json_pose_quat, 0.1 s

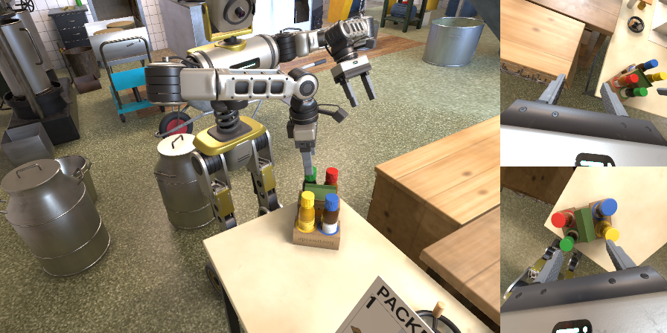R 457 -65 225, 11 9 -99, 63 -77 0, 80. L 411 209 292, 61 -5 -79, -9 -100 0, 66. Base. Camera 898 -568 696, -66 47 -59, 61 79 -7
{"right": {"position": [0.457, -0.065, 0.225], "rotation": [0.024, -0.939, -0.336, -0.066], "gripper": 0.080}, "left": {"position": [0.411, 0.209, 0.292], "rotation": [0.013, 0.945, -0.042, 0.325], "gripper": 0.066}, "base": [0.000, 0.000, 0.000]}

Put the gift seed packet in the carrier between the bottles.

{"right": {"position": [0.443, -0.071, 0.240], "rotation": [0.024, -0.939, -0.336, -0.064]}}
